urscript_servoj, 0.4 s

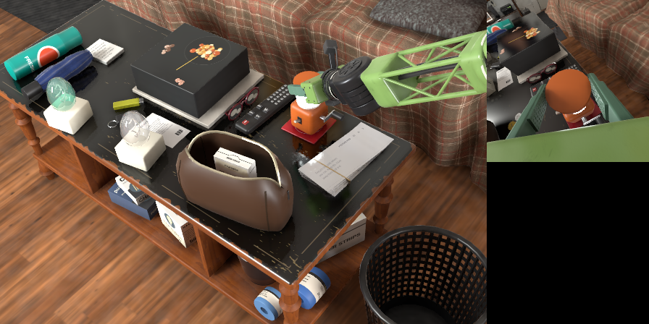R joints 9 70 56 82 -15 108, 1293 -253 131, 75 -38 -54, -45 -89 0, 69. Torso joints 377. Camera 717 704 1074, 44 -53 -73, -83 -56 -9
servoj([0.1524, 1.2264, 0.9762, 1.4384, -0.2646, 1.8855])
rq_move(86)
set_torso([0.377])

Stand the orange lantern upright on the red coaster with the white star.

rq_move(26)
